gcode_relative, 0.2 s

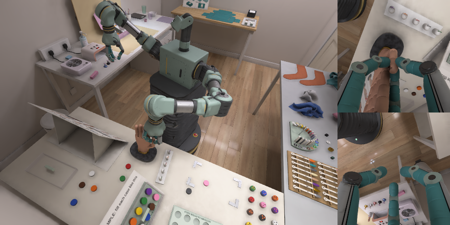R 374 -251 322, 0 1 -100, 74 -67 0, 28, tips 0 -22 147, 19 11 147, -19 11 146. L 567 241 165, 2 -5 -100, 23 97 -5, 11, tips 0 12 146, 11 -9 145, -13 -5 145. Base. Camera 891 552 844, -55 -40 -73, -63 77 6

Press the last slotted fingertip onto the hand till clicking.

T1 G91 G1 X0.0 Y0.0 Z0.0 A0.0 B0.0 C0.0 S28.0
T2 G91 G1 X0.0 Y0.0 Z0.0 A-0.1 B-0.2 C-2.5 S17.8
